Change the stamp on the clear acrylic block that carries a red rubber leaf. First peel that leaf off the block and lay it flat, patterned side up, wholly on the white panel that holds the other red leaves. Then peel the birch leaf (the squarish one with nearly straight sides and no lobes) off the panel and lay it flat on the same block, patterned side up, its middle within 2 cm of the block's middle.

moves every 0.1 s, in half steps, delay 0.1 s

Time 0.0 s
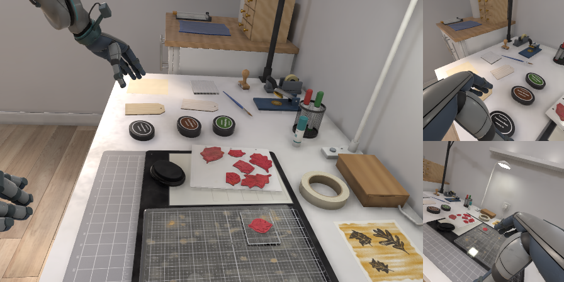C532 R443559304517587545588466532093t515490622i521603619m504605623r487605619l472601598e343506229 L455576441549584479479488403093t515510622i521397619m504395623r487394619l472398598e398477369

hold
Lm500501500
Li498500500m500515501r500508502l500502501
Li496500500m500539494r500536501l501519507
Li495500500m501558477r501558485l504543503
Lm502551466r503561464l508560482
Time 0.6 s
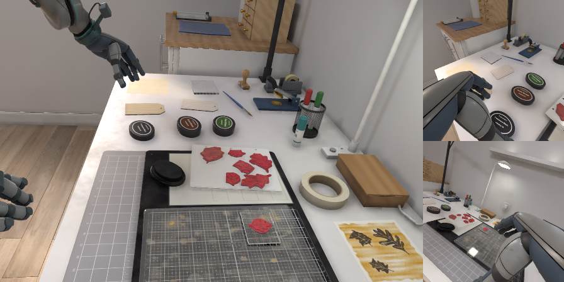C532 R443559304517587545588466532093t515490622i521603619m504605623r487605619l472601598e343506229 L455576441549584479479488403086t515510622i518397619m504422622r487417622l472409603e398477369

Lm502530470r504539462l509549468
Li499500500r503516472l506526473
Lm501503493r501503489
Lt500499500i500501500r500501495l502502494
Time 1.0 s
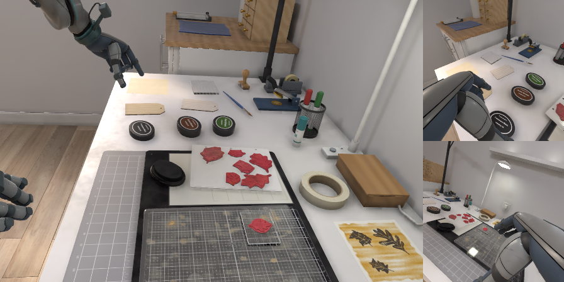C532 R443559304517587545588466532093t515490622i521603619m504605623r487605619l472601598e343506229 L455576441549584479479488403065t515510622i516397619m506463588r491468582l480466576e398477369

L508502494t500488500i499511503r500501497l502501495
L519504487500502500500t500488500
L542510474502506501500t500489500l501500498e504500506
L566514461504510501500t500491495i500506499r500500499e512506502
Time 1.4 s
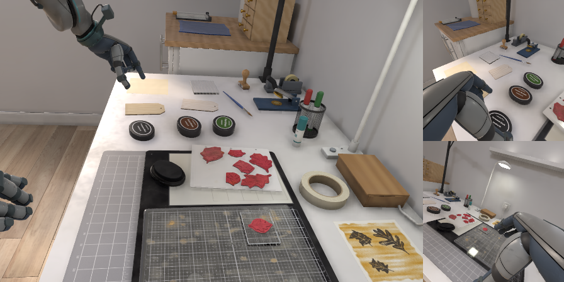C532 R443559304517587545588466532093t515490622i521603619m504605623r487605619l472601598e343506229 L459577438549585478477488403048t515498622i515407621m507464587r491469579l482468571e398477370

L580518450504512501500t500489487i500510490
L588520445504512501500t500491487i501513484e525514502
L588520443503512503500t501493490i502511485e525514508
L585520440503514503500t501494495i501503493e529520501
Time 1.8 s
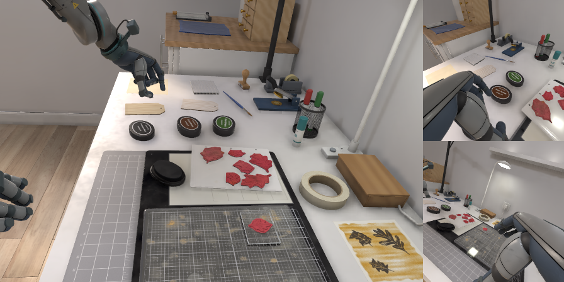C532 R444559304517587545588466532093t515490622i521603619m504605623r487605619l472601598e343506229 L478581427545586476468491406029t516487609i516421608m507464587r491469578l482468570e403480370

L582522437504514501500t500499498i500499500e530522497
L581522432502512501500t500492498i501506499m500501498r500501498l501500499e532524498
L578522431502512501500t500499499i500500499m499500500r500500499l501500500e530526499
L575522426504514501500t501493499i501507498m500501498r500501498l501500499
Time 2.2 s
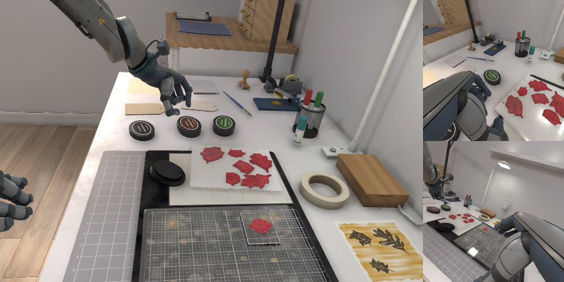C532 R444559304517587545588466532093t515490622i521603619m504605623r487605619l472601598e343506229 L493585414542587474460492409022t516481607i516424606m507464586r491469578l482468570e408483370

L570524422504514501500t501501499i500498499m500500501r500500501l500499501
L567524419504514501500t500501500
L562524415504514501500
L558524414502512501500
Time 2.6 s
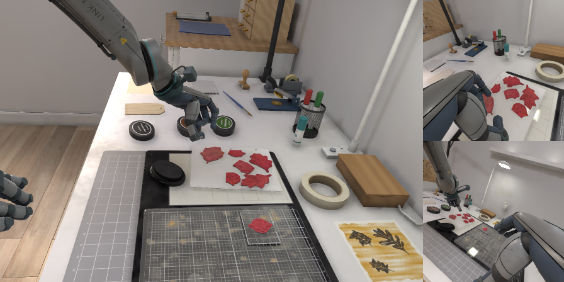C532 R443559304517587545588466532093t515490622i521603619m504605623r487605619l472601598e343506229 L509590397538588473451494413022t517481606i517423605m506464586r491469579l481467570e415489371

L555526411502512501500r500500499
L555528411504514501500
L553532410504514501500
L550534411502514501500
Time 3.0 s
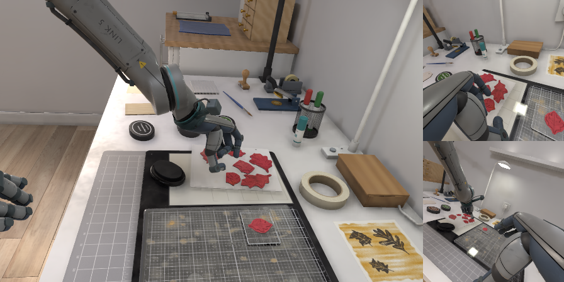C532 R443559304517587545588466532093t515490622i521603619m504605623r487605619l472601598e343506229 L521596378534590472443496418023t516481606i517422605m506464586r491469578l481467570e421497372

L548534413503514499500
L544534418503512499500l501500500
L535530432502510501500
L523520455502506501500
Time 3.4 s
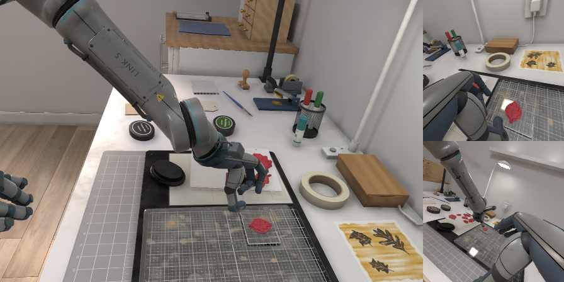C532 R443559304517587545588466532093t515490622i521603619m504605623r487605619l472601598e343506229 L531604359531590470436497424023t516481606i517422605m506464586r491469578l482467570e428511370

L512510477
hold
hold
hold
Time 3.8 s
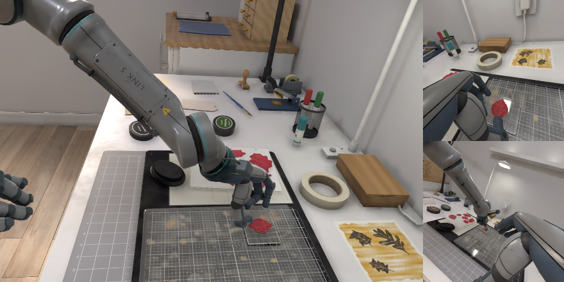C532 R443559304517587545588466532093t515490622i521603619m504605623r487605619l472601598e343506229 L533606355530591471434497425023t516481606i517422605m506464586r491469578l482467570e430517370

L502502501
L509512499
L514522496500498500500
L511530497
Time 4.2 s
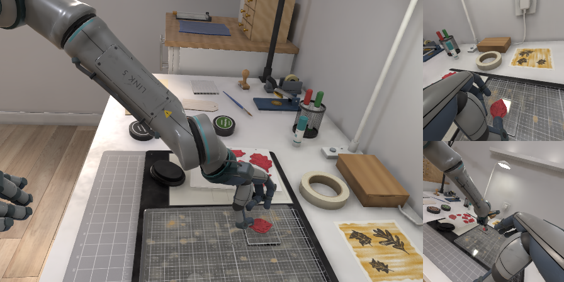C532 R443559304517587545588466532093t515490622i521603619m504605623r487605619l472601598e343506229 L534607355530591471435497424023t516481606i517422605m506464586r491469578l482467570e431519370

L508534501500498500500
L504526501
L500516500
L496512499
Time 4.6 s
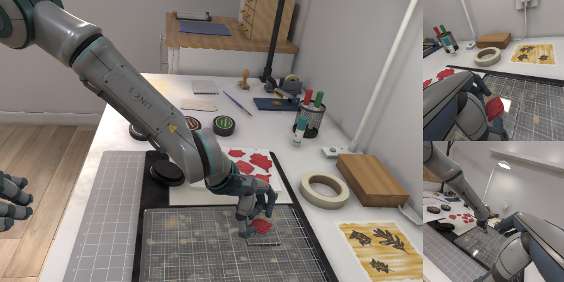C532 R443559304517587545588466532093t515490622i521603619m504605623r487605619l472601598e343506229 L536612355531591471435498424023t516481606i517423604m506464586r491469578l482467570e432526370

hold
Li499500501
hold
Lt500496498i499504501
L498508499i500504501
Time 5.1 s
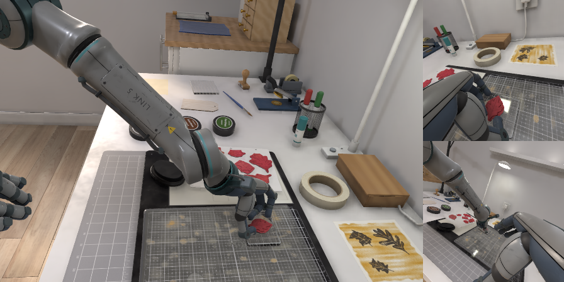C532 R443559304517587545588466532093t515490622i521603619m504605623r487605619l472601598e343506229 L536612355531591471435498424022t517481606i517423604m506464586r491469578l482467570e432526370

Lt500496498i500504501
L498506499t500501500i500504501
Lt500501501i500504501
Li500504501
Li500504500
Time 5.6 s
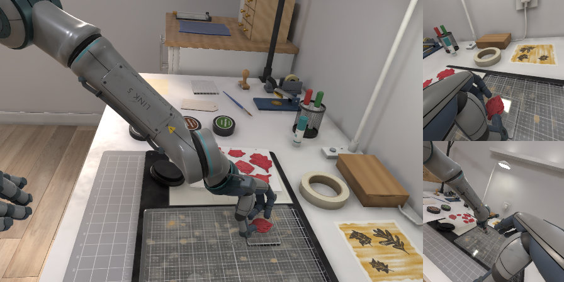C532 R443559304517587545588466532093t515490622i521603619m504605623r487605619l472601598e343506229 L536612355531591471435498424017t517478605i517429605m506464586r491469578l482467570e432526370

Li500504501
Li500504500
Li500504500
L498506499500500500500t500498499i500501500
L498506499503500497500t500495498i500503499m500501498r500501497l501501498
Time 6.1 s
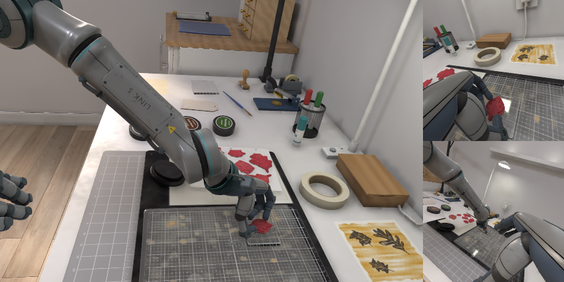C532 R443559304517587545588466532093t515490622i521603619m504605623r487605619l472601598e343506229 L536613355531591471435498424015t517479605i518433605m506464586r491469578l482467570e432526370

L499506497509500492500t500494498i500504499m500502496r500501496l501501496
L498506499511500491500t500493498i501506498m500502496r500501496
L498506499514500490500t500493497i501508497m500502496r500501496l502501496e489508475
L499506502514500490500m500502496r500501496l502500496
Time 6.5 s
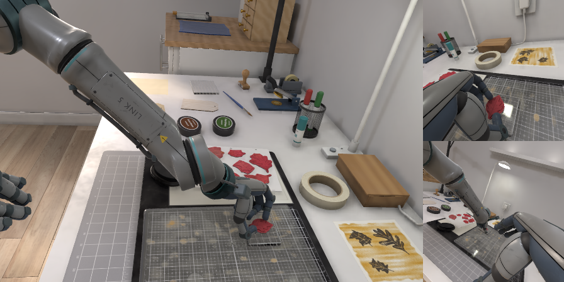C532 R443559304518587545588466532093t515490622i521603619m504605623r487605619l472601598e343506229 L535612355536590477435506424012t518476604i517432606m506466583r492470575l482469566e430526366

L499506502511500491500m500501496r500501496l501500496
L500500500t499494499m500501496r500501496l501501496
L500494500m500501496r500501496l500501496
L501486503497498501500m500501496r500501496
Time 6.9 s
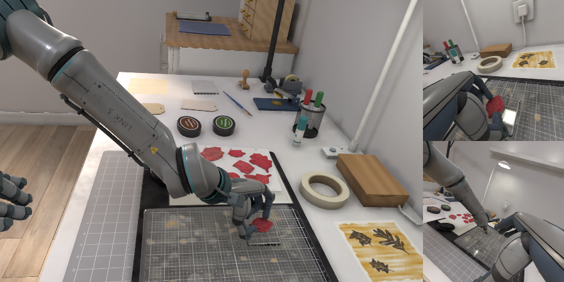C532 R443559304517587545588466532093t515490622i521603619m504605623r487605619l472601598e343506229 L535612355540590482436514425011t518475604i517431606m507468578r492471571l484469561e428527362

L501478503494500504500t499497499i501507497m500501496r500501496l500500498
L502474501492500506500t499498499i501505498m500500497r500500497l500499499
L500478500491500508500i501506497m500499499r500499498l500499502
L500486500m500499501
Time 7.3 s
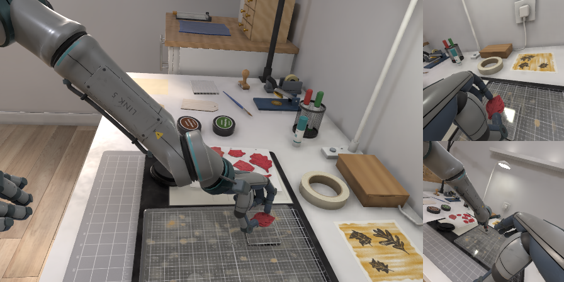C532 R443559304517587545588466532093t515490622i521603619m504605623r487605619l472601598e343506229 L536607355537590478436508424011t517476605i517432606m507468573r492472567l483469558e429522365

Lm500499502r500499500l501500503
L500500500499500502500
hold
hold
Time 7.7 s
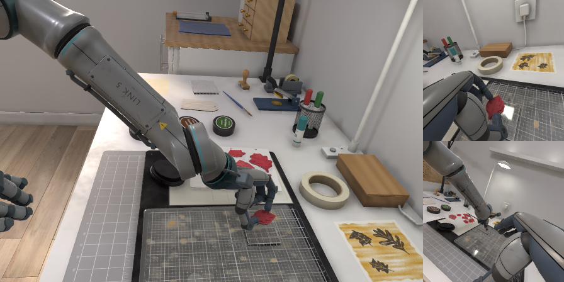C532 R443559304517587545588466532093t515490622i521603619m504605623r487605619l472601598e343506229 L536606355536591477436506424011t517476605i517432605m507467575r492471568l483469560e430521366

L494500513500498500500
L484500530498494499500
L471500556497488501500
L460500577497484501500
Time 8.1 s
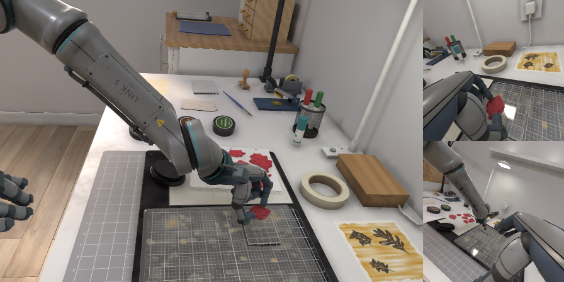C532 R444559304517587545588466532093t515490622i521603619m504605623r487605619l472601598e343506229 L532606362536590478439505421011t517476605i517432605m507467575r492471568l483469560e428517366

L453502590497482503500
L450502593497480503500
L450502595497480503500m500499501r499500500l500500502
L450504595497480503500
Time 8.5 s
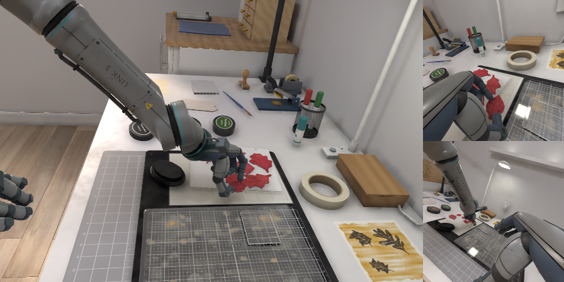C532 R443559304517587545588466532093t515490622i521603619m504605623r487605619l472601598e343506229 L523607379538590480449502414011t517476605i517432605m507467575r492471568l483469560e425511364

L450512593495480503500
L455524586497482503500
L469536557497484503500
L482542528499488502500
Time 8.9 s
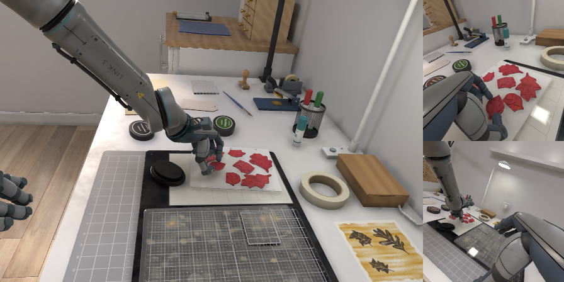C532 R443559304517587545588466532093t515490622i521603619m504605623r487605619l472601598e343506229 L513611398539590482462498408012t517476605i517432605m507466576r492471569l483469561e424508364

L492534510
L497520501500498500500
L500508500
hold
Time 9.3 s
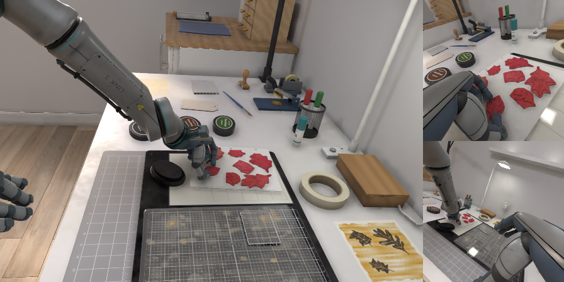C532 R443559304517587545588466532093t515490622i521603619m504605623r487605619l472601598e343506229 L511616400539590483466498406012t517476606i518432605m507466576r492471569l483469561e425513362

Lr500500498
Lt500496497i501506498m500501499r500500497l501500500
Lt500496498i501505499r500500498l501500499
L500502500t500499499i500502499m500500499r500500499l501500500
L500500500t500501500i500499500m500499501r500500501l500500501
L500498500t499503500i499497500
Lt499505501i499494500
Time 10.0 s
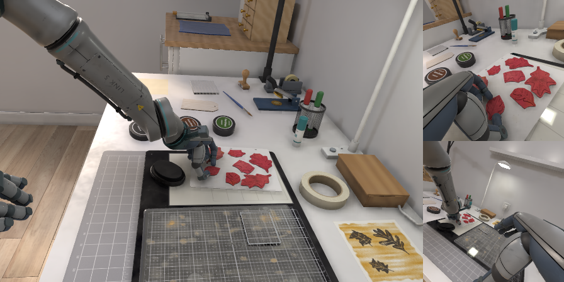C532 R443559304517587545588466532093t515490622i521603619m504605623r487605619l472601598e343506229 L511616400539591483466498406012t517476606i518432605m507467575r492471569l483469560e425513362

Li499493500m500500505r500499503l500500502
Lt500501500m500499507r500500504l500500502
Lm500498508r500500505l500500505
Lm500498506r499498505l500498507
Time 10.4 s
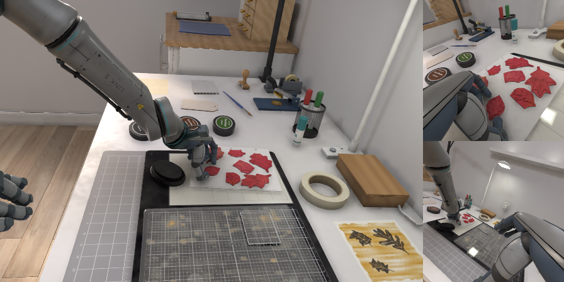C532 R443559304517587545588466532093t515490622i521603619m504605623r487605619l472601598e343506229 L511616400539591483466497406020t516481607i517425605m507466580r492470572l482469562e425513363

L500498500t500501500i500498501r499498504l500498507
L500490500500502500500m500499502r500499502l500499502e501486511
L506482502500504500500i500499500r500500501l500499502e501480517
L526472511500508500500l500500502
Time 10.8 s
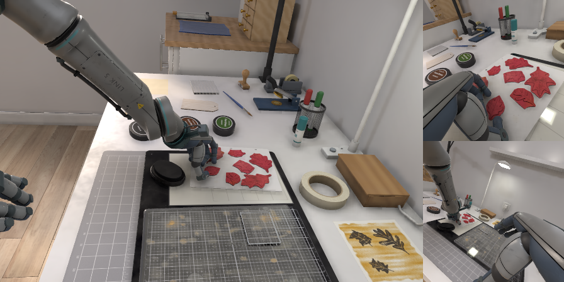C532 R444559304517587545588466532093t515490622i521603619m504605623r487605619l472601598e343506229 L511615400539590483465498406023t516481606i517423606m507464586r491469578l482468569e425511364

L548470520500514500500
L570482530500518500500
L579500535497518501500
L563506531498514499500
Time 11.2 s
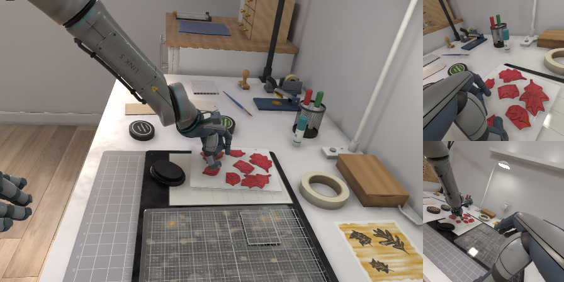C532 R443559304518587546588466532093t515490622i521603619m504605623r487605619l472601598e343506229 L521610404537591480456498410023t516481606i517423605m507464586r491469578l482468570e429509376

L541504524501508498500
L518502508500504500500
hold
hold
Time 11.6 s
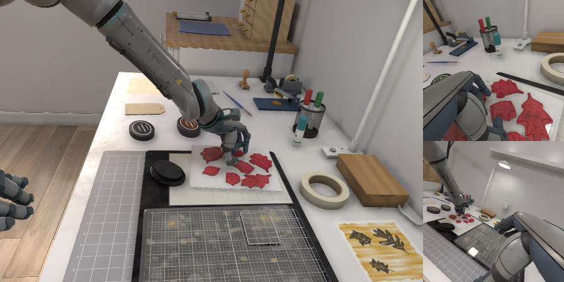C532 R444559304517587545588466532093t515490622i521603619m504605623r487605619l472601598e343506229 L530611409535591477450497413023t516481606i517423605m507464586r491469579l482468570e434513390

hold
L503510497
L504520495
L501524496
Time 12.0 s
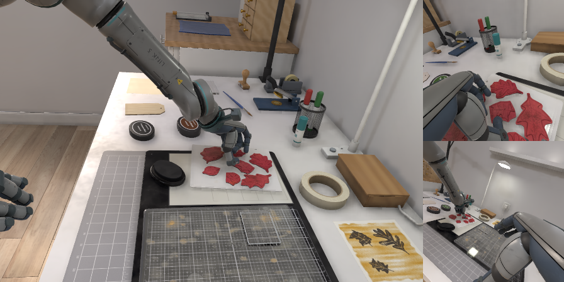C532 R443559304517587545588466532093t515490622i521603619m504605623r487605619l472601598e343506229 L531612409535591477450497413023t516481606i517423605m507464586r491469579l482468570e434515389

L501522498
L497520501
L497514503
hold
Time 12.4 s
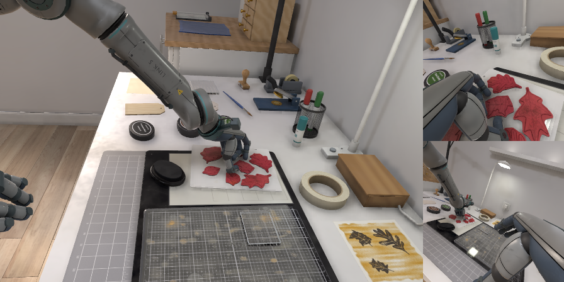C532 R444559304517587545588466532093t515490622i521603619m504605623r487605619l472601598e343506229 L531616408535591477450497413023t516481606i517423605m507464586r491469579l482468570e435518388

Li499499501
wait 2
Lt501496498i500504501
L500506500
L498504499t500496498i500504500
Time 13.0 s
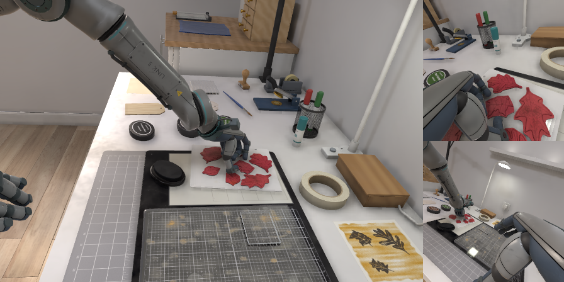C532 R443559304517587545588466532093t515490622i521603619m504605623r487605619l472601598e343506229 L531616409536591477450497413022t516481606i517424605m507464586r491469579l482468570e435518388

Lt500495499i500504500
L499504497500500500500t500495500i500504501
Li501504501
L500504500t500502500i500504500
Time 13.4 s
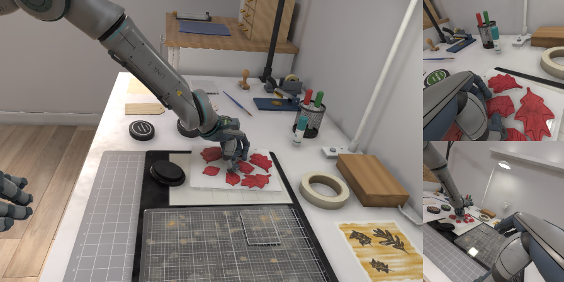C532 R443559304517587545588466532093t515490622i521603619m504605623r487605619l472601598e343506229 L531616409536591477450498413014t517475604i517429605m507464586r491469579l482468570e435518387

Lt500500499i500502499r500500499
Lt500497499i500504498m500501498r500501497l501500498
Lt501494498i501505497m500502496r500501496l501501496
L498506499505500497500m500502496r500501496l502501496
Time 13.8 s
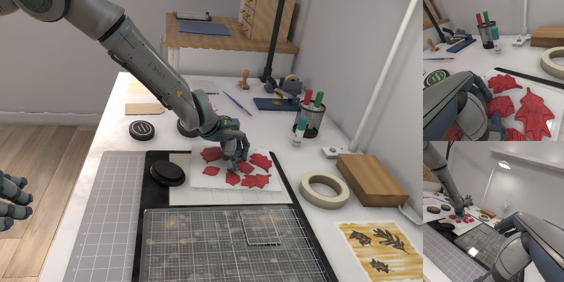C532 R443559304517587545588466532093t515490622i521603619m504605623r487605619l472601598e343506229 L531616409536591477450498413013t517476604i517431604m507464585r491469577l482468569e435518387

L497506501510500495500t501493498i501506498m500502496r500501496l502501496
L497506501515498494500m500502496r500501496l501500496
L499504502515498492500t500494499i501507498m500501496r500501496l501501496
L499504502515500492500m500501496r500501496l501501496
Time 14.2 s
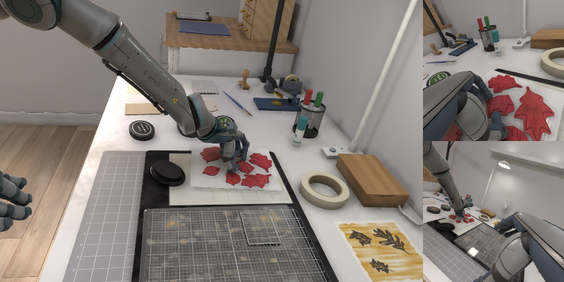C532 R443559304517587545588466532093t515490622i521603619m504605623r487605619l472601598e343506229 L530616409539591483450505413011t518474603i518431605m507467581r491470574l484469564e434521379

L500504500513500492500m500501496r500501496l501500496
L502500501t498494498m500501496r500501496
L502496501m500501496r500501496
L502490501499498502500i501507497m500500496r500500496l500500499
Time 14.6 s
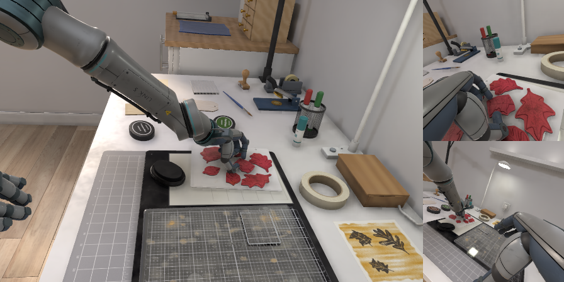C532 R443559304517587545588466532093t515490622i521603619m504605623r487605619l472601598e343506229 L530615409543590489451513414010t519474604i518431605m507468576r492472569l484470559e432525370

L502482501497500503500
L501476503492500504500t499497498i501505498m500500497r500500497l500499499
L500478500490500505500t499498499i500504499m500499500r500499498l500499501
L501484498492500504500m500499502l500500503e505468544
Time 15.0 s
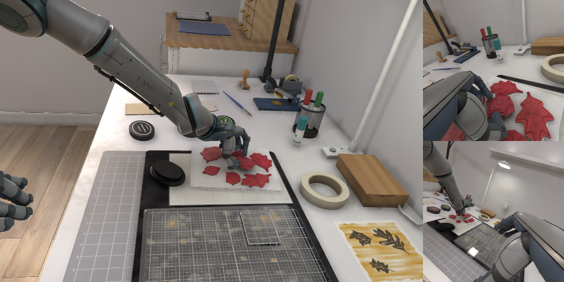C532 R443559304517587545588466532093t515490622i521603619m504605623r487605619l472601598e343506229 L530612409541590487451510413010t517474604i518431605m507468572r492472567l484469557e432520374

Lm500499504r500499500l500500504e503484524
Li501504498r500499501l500500504
hold
L501500498
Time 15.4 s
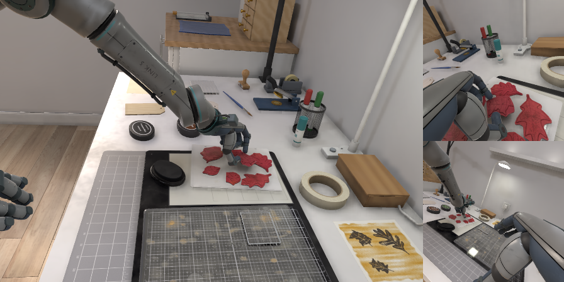C532 R444559304517587545588466532093t515490622i521603619m504605623r487605619l472601598e343506229 L530610409540590484451506413010t517474604i517431605m507467574r492471568l483469559e433516380

L500492487499502502500
L502484469497504501500
L503476440497506501500m500500502l500500502
L505472415497508501500
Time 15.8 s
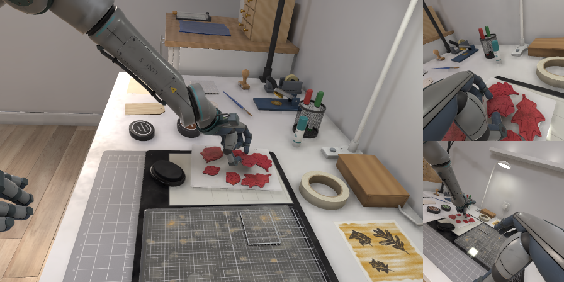C532 R444559304517587545588466532093t515490622i521603619m504605623r487605619l472601598e343506229 L531609406539591483450505414010t517474604i518431605m507467575r492470568l483469560e432514380

L506476399497510503500
L508486393497510503500
L507494391495510503500
L505502388494510504500l501500501
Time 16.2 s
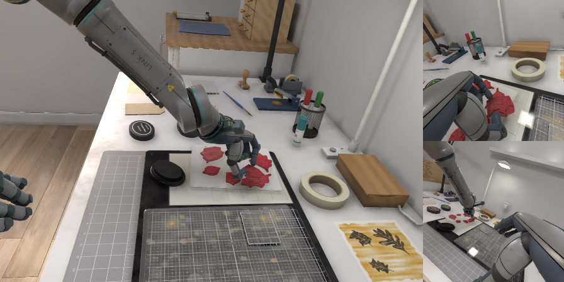C532 R443559304517587545588466532093t515490622i521603619m504605623r487605619l472601598e343506229 L532603382536591478443502418010t517474604i518431605m507467577r492470569l482469561e430511375

L505512390494510504500m500500499
L504522398495510503500
L503536434497508501500t500497499i501505498r500500498l501500500e507542485
L500544468497506501500t500498499i501504498m500500498e508538496
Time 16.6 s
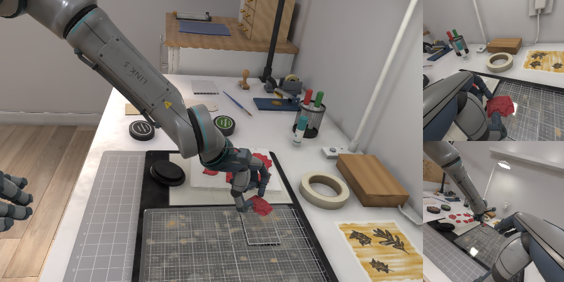C532 R443559304517587545588466532093t515490622i521603619m504605623r487605619l472601598e343506229 L533607359532591472438498422010t517474604i518431605m507467576r492470569l483469561e431518371

L499536491m500500499e506526500
L500520500
Li500503499m500500501r499500499l501500501
Li500504499
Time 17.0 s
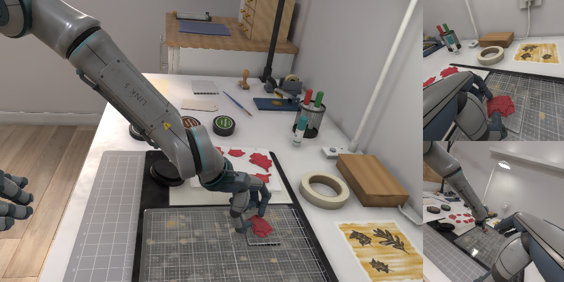C532 R443559304518587545588466532093t515490622i521603619m504605623r487605619l472601598e343506229 L533612357531590471436497423011t517475604i518431604m507467575r492470568l483469561e432522371

L499508502t499497499i500505499m500500499r500500498l501500500
Lt499496498m500500497r500500496l501500499
Lt500497499i500504499m500500498r500500497l500500499
L499504502t500499500i500501500m500500501r499500500
L499500502t500501500i500499500r500500502l500500501
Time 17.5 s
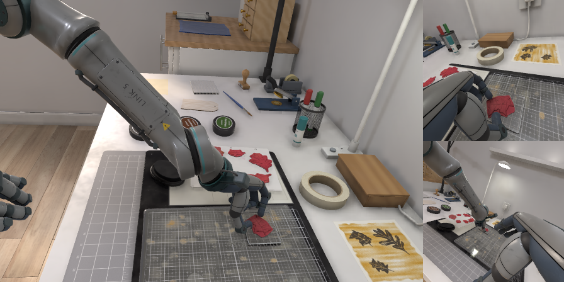C532 R443559304517587545588466532093t515490622i521603619m504605623r487605619l472601598e343506229 L533612357531590471436497423011t517475605i518431604m507467574r492470566l482470559e432522370

L499498502t500503500i500497500
L499496502t499505501i499494500r500500501
L500488500t498514508i498485509m500499506r500500503l500499505
L500476500t499517515i498482517m500498508l500499506
